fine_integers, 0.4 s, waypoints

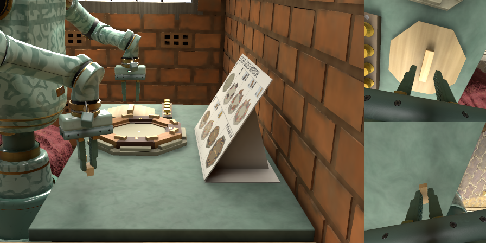R 341 -338 890, 0 0 -100, -83 -56 0, 13. L 295 319 884, 1 1 -100, -99 -14 -1, 37. Base. Camera 650 -1239 1284, -10 95 -29, 99 11 2
34134,-33820,89007,-27704,14745,-59,1262,29530,31941,88443,-23684,20484,-60,3660,0,0,0

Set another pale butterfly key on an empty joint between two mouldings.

30877,-18032,89414,-27585,15125,25,0,29545,31967,88431,-23687,20488,-64,3660,0,-2,-1
